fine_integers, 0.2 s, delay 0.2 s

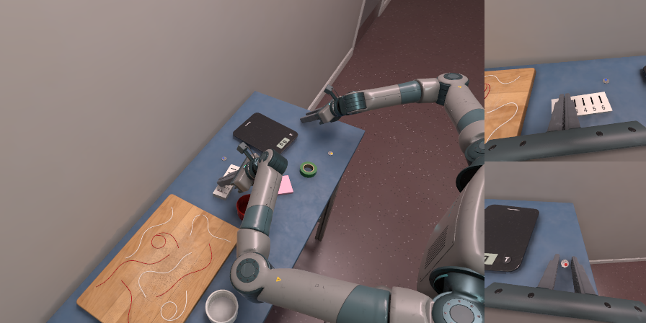R 671 -477 17, 70 -14 -70, -20 -98 0, 29. L 777 0 45, 69 7 -72, 10 -99 0, 2. Base. Camera 309 614 1049, 35 -55 -76, -86 -51 -2
67092,-47719,1696,28153,-2861,11741,2913,77727,11,4536,-28716,-1427,-11634,196,0,0,0

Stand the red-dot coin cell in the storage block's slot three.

67132,-47690,1559,28168,-2860,11720,2675,77804,70,4157,-28717,-1432,-11640,1743,6,-6,-2
